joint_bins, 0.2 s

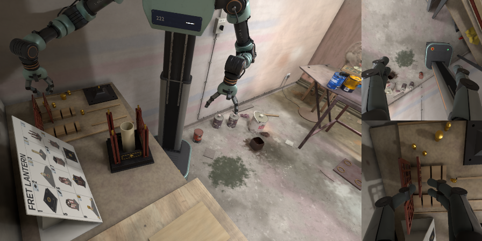R joints -2 56 83 48 -92 -134, 371 -590 1038, -15 -13 -98, -63 78 -1, 23, tips 0 -21 146, 12 19 147, -12 19 147. L joints -25 26 137 25 -107 110, 269 285 1056, 0 0 -100, 0 -100 0, 126, tips 0 75 145, 12 -74 147, -12 -74 147. Torso joints 945. Base. Camera 1101 135 1669, -74 -4 -67, -15 98 11

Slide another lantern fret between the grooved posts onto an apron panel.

130 124 119 123 133 120 47 128 128 128 128 128 128 128 128 128 128 128 128 128 128 128 255 128 128 128 128 128 128 128 128 128 128 128 128 128
